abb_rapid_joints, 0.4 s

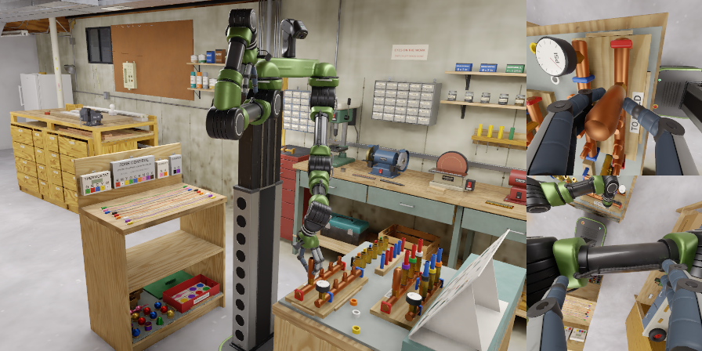R joints 68 80 130 1 110 -1, 144 -380 1643, 0 0 -100, 39 -92 0, 126, tips 0 -75 146, 12 74 147, -12 74 147. L joints -57 37 45 20 -98 51, 386 -274 983, 24 -3 -97, -97 10 -24, 19, tips 0 18 144, 12 -20 147, -12 -15 146. Torso joints 839. Base. Camera 1114 -1466 1733, -61 74 -27, 77 64 3
T_ROB_R: MoveAbsJ [68.5,79.7,130.1,0.7,110.1,-0.8], vmax, fine, tool0;
T_ROB_R: g_MoveTo 126.1;
T_ROB_R: Set_thumb [0.0,-74.9,145.6];
T_ROB_R: Set_index [11.5,73.6,146.7];
T_ROB_R: Set_middle [-11.5,73.6,146.7];
T_ROB_L: MoveAbsJ [-57.1,36.9,44.9,20.4,-98.4,51.0], vmax, fine, tool0;
T_ROB_L: g_MoveTo 18.5;
T_ROB_L: Set_thumb [0.0,18.5,144.0];
T_ROB_L: Set_index [11.5,-19.7,147.4];
T_ROB_L: Set_middle [-11.5,-14.7,145.8];
Set_torso [838.9];
Set_base [0.0,0.0,0.0];

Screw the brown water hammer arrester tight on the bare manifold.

T_ROB_R: MoveAbsJ [68.6,79.6,130.1,0.7,110.2,-0.9], vmax, fine, tool0;
T_ROB_L: MoveAbsJ [-57.4,37.2,44.8,19.7,-98.8,50.3], vmax, fine, tool0;
T_ROB_L: g_MoveTo 21.5;
T_ROB_L: Set_thumb [0.0,20.9,144.1];
T_ROB_L: Set_index [11.5,-22.1,147.5];
T_ROB_L: Set_middle [-11.5,-16.9,146.1];
Set_base [0.0,-0.2,0.0];
